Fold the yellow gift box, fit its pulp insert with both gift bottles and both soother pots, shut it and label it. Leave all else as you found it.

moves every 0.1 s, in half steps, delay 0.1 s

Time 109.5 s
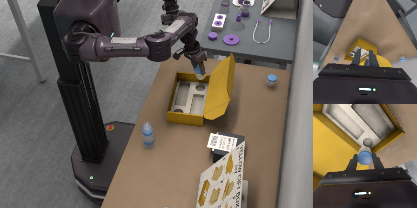C548 R531831595524597495443518580044e485740535 L506818640514588454594502533024e447742726

hold
R499534502
R498566499
R497570497e500538518
R500556497e500528521
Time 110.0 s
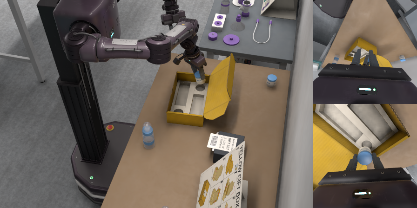C548 R531840596524597495443518580044e485744537 L506818641514588454594502533024e446742726

R498540499500500500500
R496526499
R493512499
R487504499
R492500501502500510500
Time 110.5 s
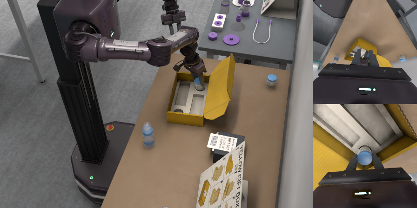C548 R530849596523597495443518580044e485749539 L506818640514588454594502533024e447741726

R498502499506500521500
R504504495506500524500
R505504497504500522500
R504506498504500520500
R500508497502500515500
